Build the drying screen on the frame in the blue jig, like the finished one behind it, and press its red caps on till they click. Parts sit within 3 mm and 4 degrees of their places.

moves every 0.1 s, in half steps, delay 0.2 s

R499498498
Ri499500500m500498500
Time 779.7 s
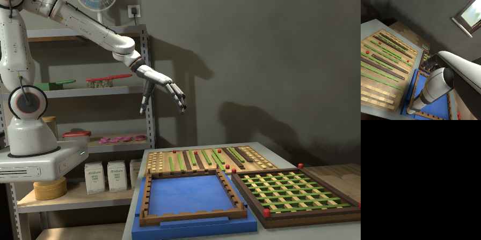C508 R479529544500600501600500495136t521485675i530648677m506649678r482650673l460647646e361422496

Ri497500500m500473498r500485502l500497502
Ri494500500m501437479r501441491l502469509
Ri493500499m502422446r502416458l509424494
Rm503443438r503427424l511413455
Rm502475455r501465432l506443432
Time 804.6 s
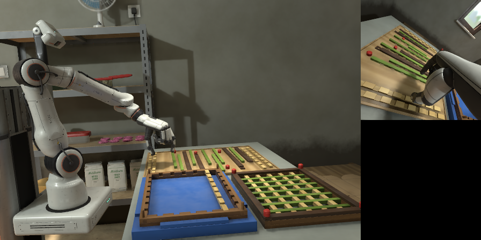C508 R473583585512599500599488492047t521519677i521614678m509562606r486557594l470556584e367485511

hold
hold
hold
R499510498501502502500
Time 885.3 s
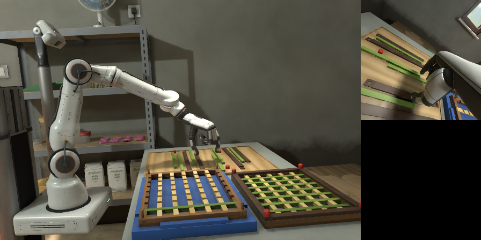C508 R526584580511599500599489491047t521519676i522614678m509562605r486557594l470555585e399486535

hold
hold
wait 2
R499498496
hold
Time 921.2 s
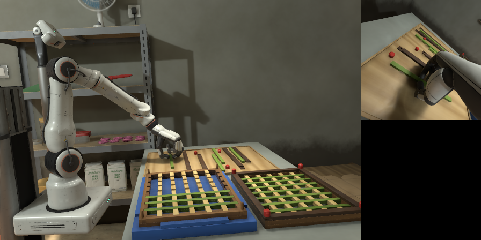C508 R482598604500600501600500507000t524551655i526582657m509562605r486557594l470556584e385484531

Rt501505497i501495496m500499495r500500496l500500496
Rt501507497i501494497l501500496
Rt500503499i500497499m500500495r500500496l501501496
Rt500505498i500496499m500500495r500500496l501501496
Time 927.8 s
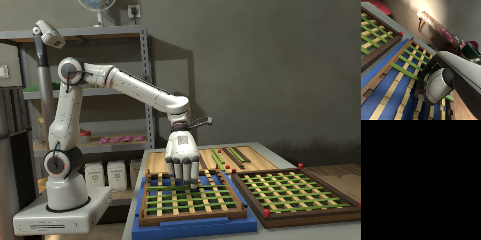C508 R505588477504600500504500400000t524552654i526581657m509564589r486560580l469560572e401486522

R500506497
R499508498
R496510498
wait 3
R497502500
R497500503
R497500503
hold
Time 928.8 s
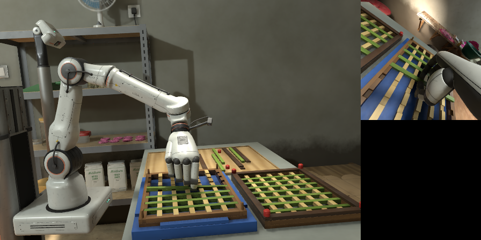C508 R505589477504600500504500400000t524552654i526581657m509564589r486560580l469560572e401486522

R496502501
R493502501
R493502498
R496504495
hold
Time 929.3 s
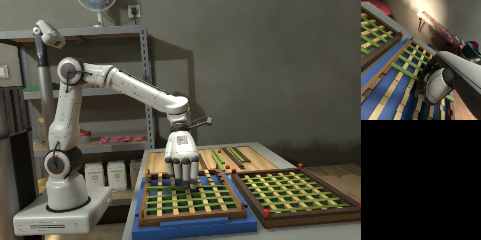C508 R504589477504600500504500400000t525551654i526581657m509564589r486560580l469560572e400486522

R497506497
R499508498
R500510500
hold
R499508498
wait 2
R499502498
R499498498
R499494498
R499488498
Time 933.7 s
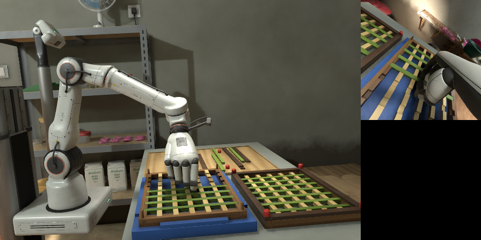C508 R505589477506600502504502400001t524550654i526582657m509564589r485561580l469560572e400486522

R500468503500496500500i499503500m500499503r500499502l500499502
R502454514500486500500i500501500m500499508r500499505l501497504
R506450526501478502500t500498500i500502500m500499508r500498505l501497508
R511452545501470502500t500493500i499507499m500500509r500498509l501499504
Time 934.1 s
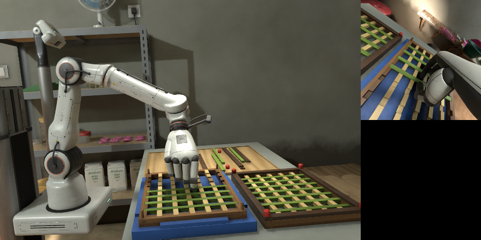C508 R505585477506600502506502400006t524548654i525587657m509563590r485560581l468559573e397485522

R516458562501466502500t499487501i498512500m500500503r500499506l500500502
R517466574503464500500t498483505i497515504m500500503r500501505l501500502
R520474580503462500500t495484514i497516515m500499506r500500503
R521484581503462500500t498486519i498514520r500500503l501500502
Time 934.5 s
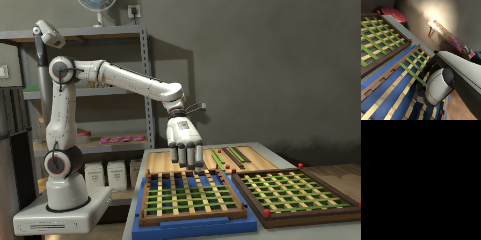C508 R508575489504600504529502404019t524539655i524596657m509563599r486558589l469557579e390484524

R521490581504464502500t501491516l500500502
R521492584504464502500r500499502l500500502
R521494584503464500500t500499502i500501501l500500502
R521498584503462500500t502500500
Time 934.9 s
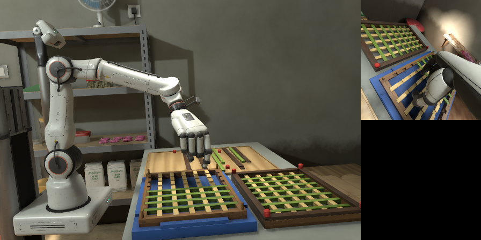C508 R512572507501600505555504416044t522521675i521613677m509562605r486558593l469557582e388484525

R521500584504462502500t501498500l501499501
R522500583504462502500t500498500l501499501
R522500583503462500500t497498500l501499501
R521500584503464500500t498499500
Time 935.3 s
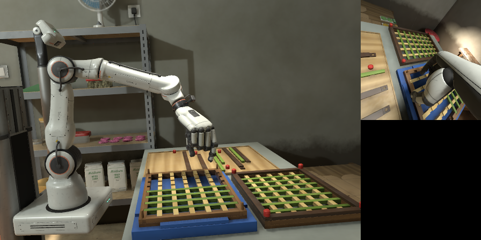C508 R517571526498600506576505435046t524520676i521613678m509562605r486557594l469556583e390484526

R521502584501464502500
R521504581501464502500
R522506583504462502500
R521508584504462502500
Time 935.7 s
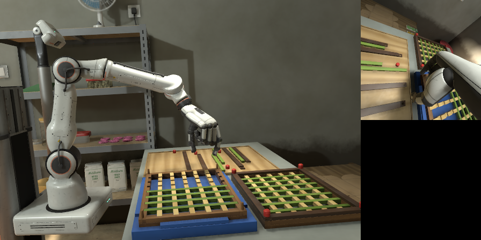C508 R522572547494600503593507463047t521519676i521613678m509562605r486557594l470556584e395485529

R521512581503464500500
R520518580503464500500
R517526574503466500500
R514534561503470500500
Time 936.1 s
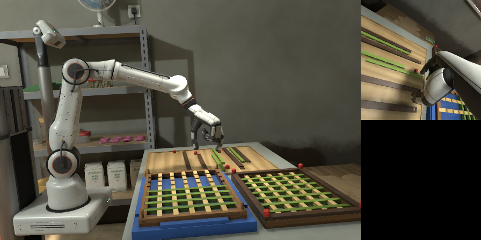C508 R526575565492600501599509491047t521519676i521613678m509562605r486557594l470556584e402486532

R511540545503474500500
R505540525503482500500
R501534510503488500500
R498522501
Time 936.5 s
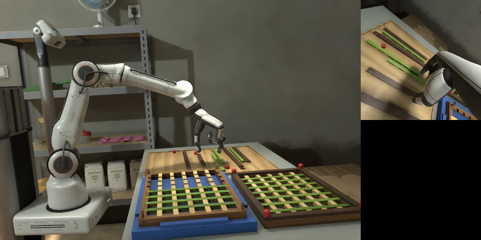C508 R529582575491600499599509509047t522519676i521613678m509562605r486557594l470556584e408489535

hold
hold
hold
hold
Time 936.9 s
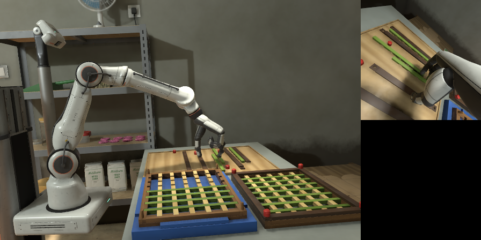C508 R529586576490600500599510513047t522519676i521613678m509562605r486557594l470556584e409489535

R499508498
R500518497500500497500
R500518497
R497510497
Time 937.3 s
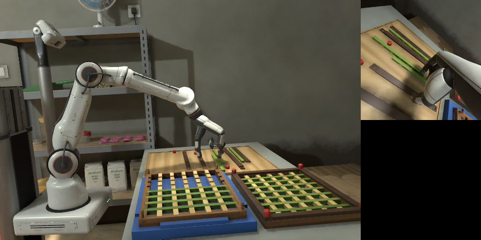C508 R529588576491600500599509513047t522519676i521613678m509562605r486557594l470556584e410489535

R487504497
R480500498
R476498499
R475498498
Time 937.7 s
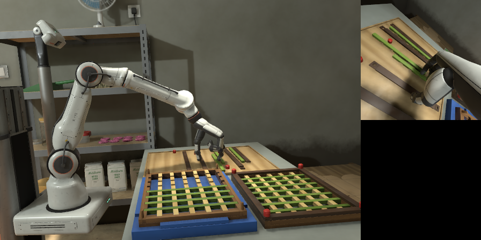C508 R528589576492600500599508513047t522519676i521614678m509562605r486557594l470556584e408489535

R476498496
R479498497
R487496497
R496490498
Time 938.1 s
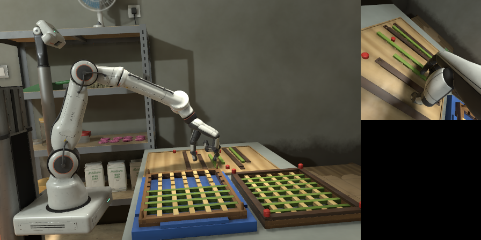C508 R522590576492600500599508513047t522519676i521614678m509562605r486557594l470556584e404487534

R499480498
R496472498
R496480498
R499492498
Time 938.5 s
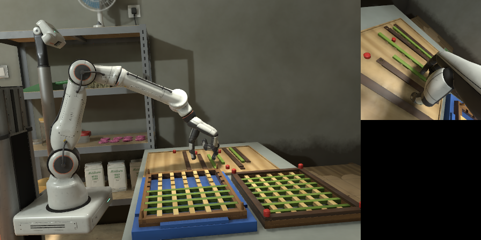C508 R522586576492600500599508513047t522519676i521614678m509562605r486557594l470556584e403487533

hold
hold
R501498502t500501499i500496495
R505498503t501506492i501491485
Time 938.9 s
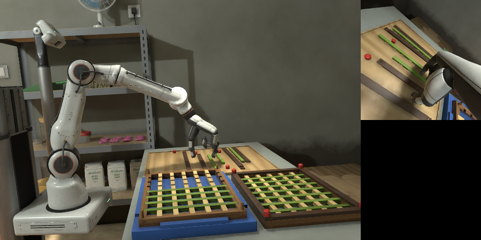C508 R522585576492600500599508513047t522519676i521613677m509562605r486557594l470556584e403487533

R508498504502502499500t501511483i502488480
R508498504500502497500t501509484i502490485
R508498504500502497500t500503492i502490493
R511498507500502497500t501505493i502491498
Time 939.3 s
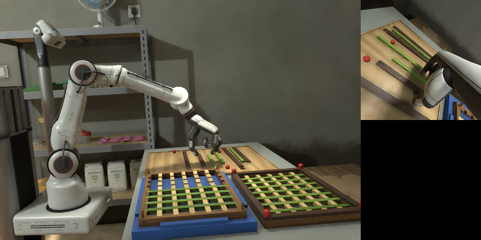C508 R524585577492600500599508512030t523530662i523600658m509562605r486557594l470556584e404487534

R512498508499502496500t501510495i501489500
R515498508501502494500t501510495i500495500
R515500508502502496500t501508498i500495500
R515502508500502497500t501506500
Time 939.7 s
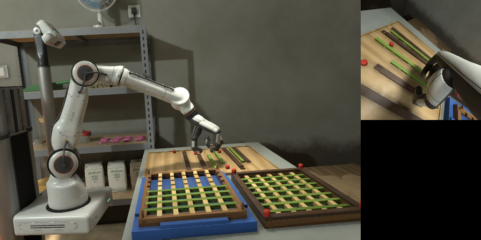C508 R527585579495600500599505510016t524538655i525589657m509562605r486557594l470556584e406488535

R513506510499502496500t500498500i500499499
R513512510501504494500t500499499i501496498m500500499r500500498l500500499
R509514505501504494500t500500499i500499500m499500500r500501500l500500501
R507514502501502494500t500506500r500501500
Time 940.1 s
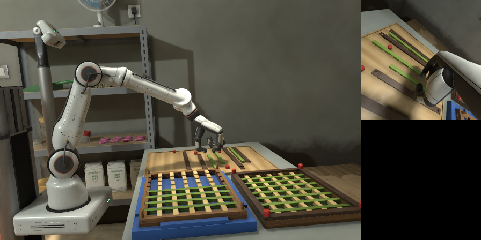C508 R531588581498600501600502508012t524540654i525586656m509562605r486557593l469556584e409489537

R503514500t500506501r500500501
R500514500500502497500t500502500i500499500l501500500
R499512498500502497500t501503499i501495498m500500497r500500497l501500498
R497510500t500499500i500499500m500501500r500500499l501500500
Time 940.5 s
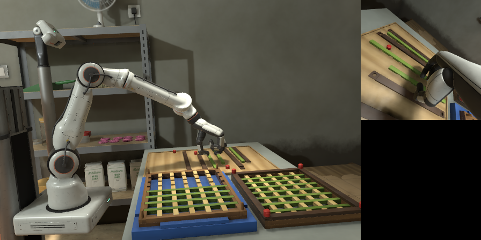C508 R532591581500600501600500507007t524546655i525586657m508561605r486557594l469556585e410489537

R499508498t500503499i500498499m500500499r500500499l500500499
R499506498500500497500t500501501i499502501m500500502r500500502l500500501
Rr500500501
hold
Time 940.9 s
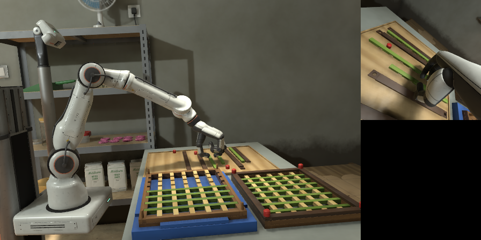C508 R532593582501600501600499506004t524548654i525585656m509561604r486557593l470555584e410490538

R499498498
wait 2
R497506497500502500500
R497514497500504500500
R496516498
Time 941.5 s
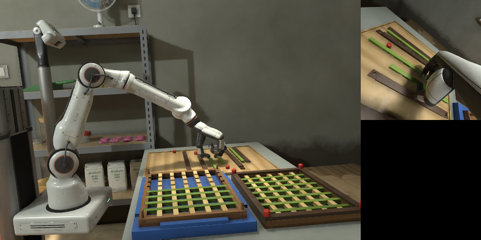C508 R532594582502600501600498506005t524547655i525586657m509561605r486557594l470556584e411490538

R497512500
R499506498
hold
Ri501500500
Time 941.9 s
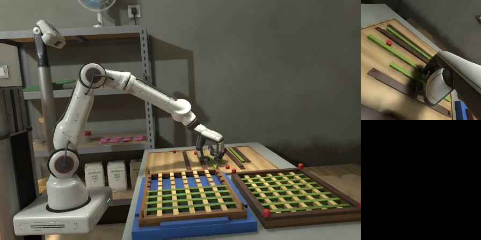C508 R532597582501600501600499504005t524547655i525586657m509561605r486557594l470556584e412490538

Rt500503500i501497500
Rt500505500i501495500
Ri500495500
Rt500504500i500495500
Rt500499499i500499499
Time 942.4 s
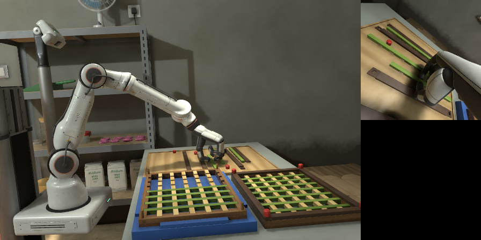C508 R532597581501600501600499504000t525551655i526583657m509561605r486557594l470556584e411490538

Rt500502498i500497498m500500499r500500499l501500499
Rm500500496r500500496l501501497
Rt500503499i500496499m500500495l501500496
Rt501504499m500500495r500500496
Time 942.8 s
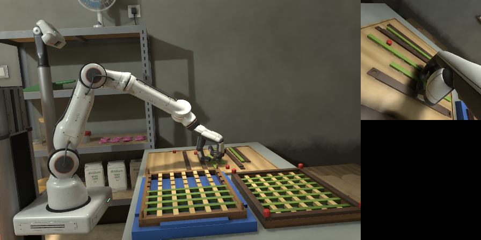C508 R532597581501600501600499504000t524551654i526581656m509561603r486557591l470556583e411490538

Ri501496498m500500496r500500496l500500497
Rt501506498i501495498m500500496r500500496l500501497
R499496498t501507497i501494497m500500496r500501496l501501497
R499484498m500500496r500501496l501501497
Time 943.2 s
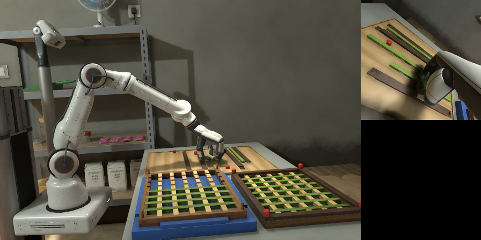C508 R532597581501600501600499504000t524551655i526581657m509562597r486557587l470556578e411490538

R497466497500502500500t501508497i501493497m500500496r500501496l500501497
R496448493500508500500
R496442485499516498500m500501497r499501497l500501497
R489440468499524498500
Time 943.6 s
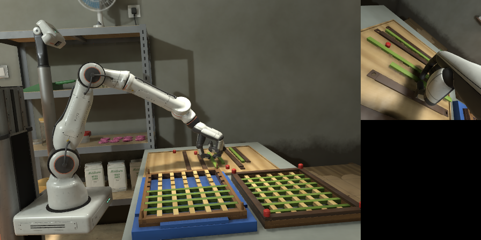C508 R532589580502600501600498500000t524551655i526581657m509562593r486558583l469558575e409489537

R485442450500530497500t501508496m500501497r499502498l500501498
R479452434499534496500
R477466425497536497500
R473478421499536498500m500501499r500502499l500501499
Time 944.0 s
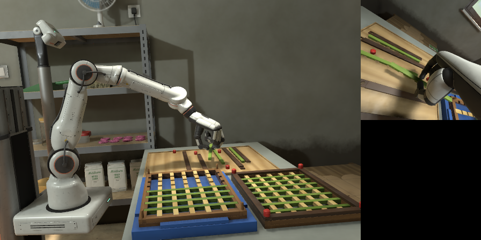C508 R528578569504600500597496477000t524551655i526581657m509563589r486560580l469559573e401486534

R473486418497536500500
R473492418496536498500
R473496418496536498500
R473498418496536498500
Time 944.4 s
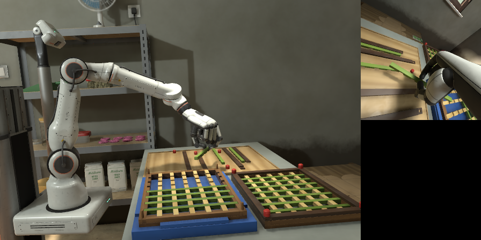C508 R524576554506600499589494454000t524551655i526581657m509564589r486561580l468560572e395485531

R474500415496538498500
R475500417494536499500
R475500417494536499500
R473500418494536499500
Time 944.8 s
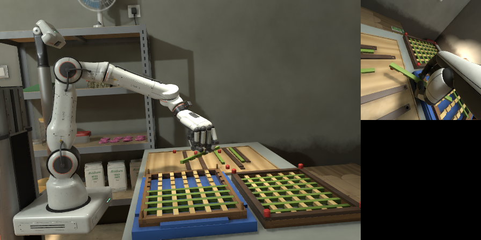C508 R519576536507600496573492432000t524551655i526581657m509564589r486561580l468560572e392484529

R473500418496536501500
R474500415496536501500
R474500415494536499500
R473504418494538499500
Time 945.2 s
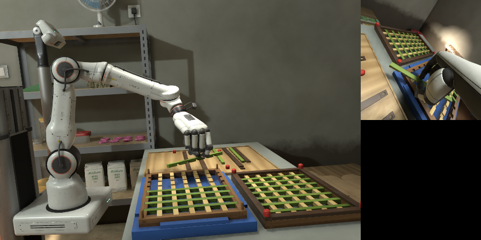C508 R513576516506600492549490413000t524551655i526581657m509564589r486561580l468560572e391484527

R473506418494538499500
R476508418496536501500
R477510423496534501500
R479516431496532501500
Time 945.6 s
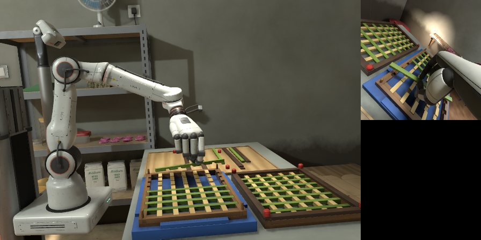C508 R508577500504599489527489404000t524551655i526581657m509564589r486561580l468560572e394484526

R482520444496526501500
R489526465496518501500
R493528482497512500500
R496518493
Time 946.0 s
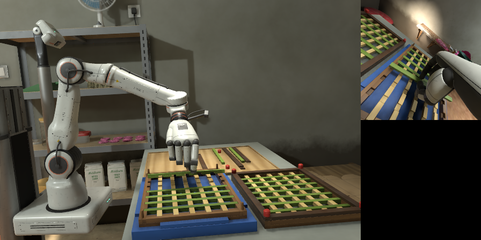C508 R505581488502599487508487401000t524551655i526581657m509564589r486561580l468560572e399485526

hold
R497498500498500501500
hold
hold
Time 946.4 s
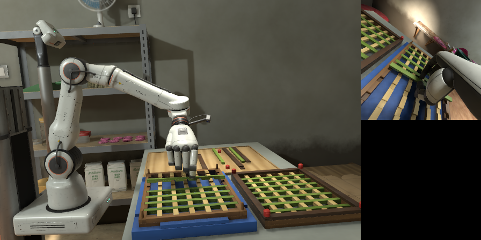C508 R504583487501599486505486401000t524551655i526581657m509564589r486561580l468560572e400486526

R499508498500500497500
R497516497502500493500
R497516497
R499510498
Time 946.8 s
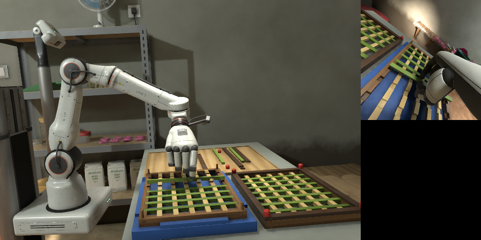C508 R504585487503599487505486401000t524551655i526581657m509564589r486561580l468560572e400486525

R500504503
R498502504
R497502505
R498502507
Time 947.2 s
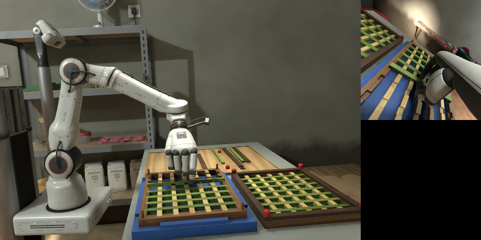C508 R504587487504599487505487401000t524551655i526581657m509564589r486561580l468560572e400486526

hold
R500502500
R499504498508500501500
R499506496516500500500
